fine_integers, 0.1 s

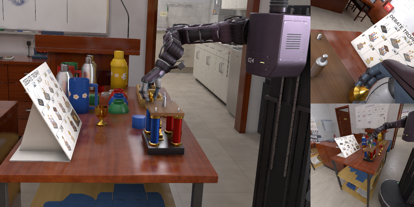R 449 -194 929, -1 0 -100, 100 3 -1, 18, tips 10 24 104, 20 54 105, 5 53 104, -8 34 48, -18 34 44. Base. Camera 1051 1065 1245, -43 -87 -23, -90 43 5
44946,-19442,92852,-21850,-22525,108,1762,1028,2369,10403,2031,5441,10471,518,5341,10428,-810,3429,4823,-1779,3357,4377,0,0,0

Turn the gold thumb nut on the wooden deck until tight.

45096,-19291,92915,-21277,-23165,42,2178,1022,2109,10407,2034,5743,10479,516,5647,10433,-821,3440,4864,-1776,3248,4494,-1,-9,1
